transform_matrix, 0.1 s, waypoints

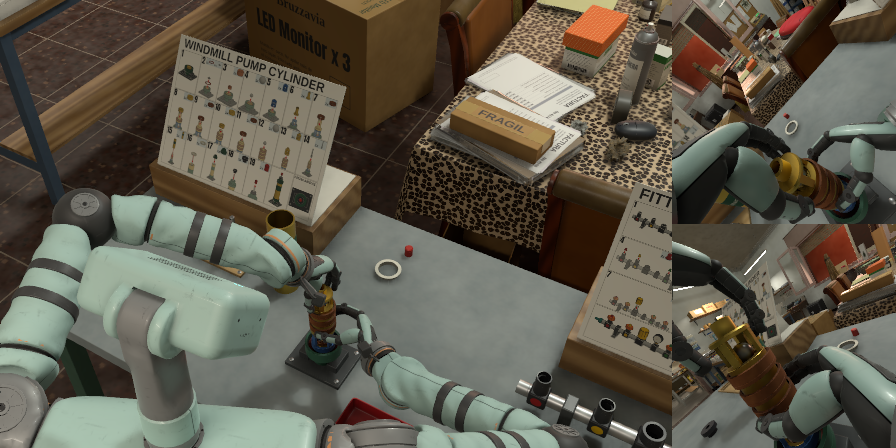R 465 -124 113, 23 95 -22, 97 -24 0, 42, tips 13 13 105, 20 68 106, 5 66 106. L 465 -119 190, 0 0 -100, -89 45 0, 51, tips 13 -7 104, 20 -71 105, 5 -71 105. Base. Camera -414 -245 1214, 72 8 -69, 10 -100 -1
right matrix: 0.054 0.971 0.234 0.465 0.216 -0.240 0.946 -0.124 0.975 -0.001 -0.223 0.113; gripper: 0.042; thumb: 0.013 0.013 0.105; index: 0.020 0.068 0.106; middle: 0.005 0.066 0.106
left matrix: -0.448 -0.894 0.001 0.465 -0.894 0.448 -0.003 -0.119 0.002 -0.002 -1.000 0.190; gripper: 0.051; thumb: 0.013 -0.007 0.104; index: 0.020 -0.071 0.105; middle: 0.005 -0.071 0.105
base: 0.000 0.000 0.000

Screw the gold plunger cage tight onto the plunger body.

right matrix: 0.051 0.972 0.227 0.465 0.213 -0.233 0.949 -0.125 0.976 0.000 -0.219 0.113; gripper: 0.028; thumb: 0.016 0.046 0.094; index: 0.018 0.049 0.102; middle: 0.005 0.049 0.101
left matrix: -0.442 -0.897 0.000 0.465 -0.897 0.442 -0.002 -0.119 0.002 -0.001 -1.000 0.190; gripper: 0.033; thumb: 0.013 -0.019 0.104; index: 0.020 -0.060 0.105; middle: 0.005 -0.061 0.105
base: 0.000 -0.001 0.000
